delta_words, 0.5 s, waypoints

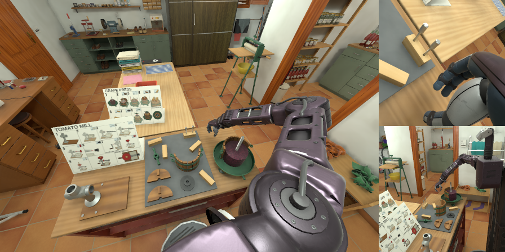R 137 584 477, 6 100 -7, -52 9 85, 28, tips 13 19 105, 20 59 105, 5 60 105, -8 34 55, -18 33 50. Base. Camera 1611, 0 74 67, 100 0 0

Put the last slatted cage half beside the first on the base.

R left 98 down 25 near 65 tipaway 9 cw 4 tipleft 6 close 1t500500500r500500500l500500499 B500500500
